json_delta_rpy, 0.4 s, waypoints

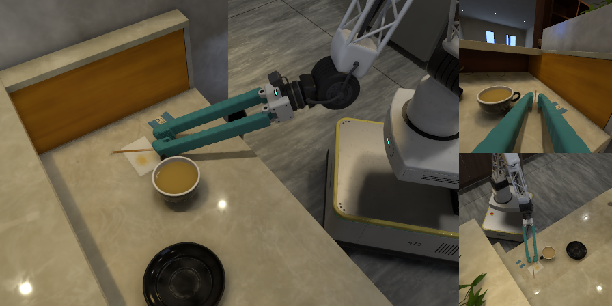R 827 478 842, 89 27 -36, 29 -96 -1, 15. Camera 557 1057 1570, 12 -61 -78, -98 -19 0

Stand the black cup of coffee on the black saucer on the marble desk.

{"arm": {"position": {"x": 0.2, "y": 0.3, "z": -0.6}, "rotation": {"roll": -0.1, "pitch": 0.0, "yaw": 0.2}, "grip": 0.09}}
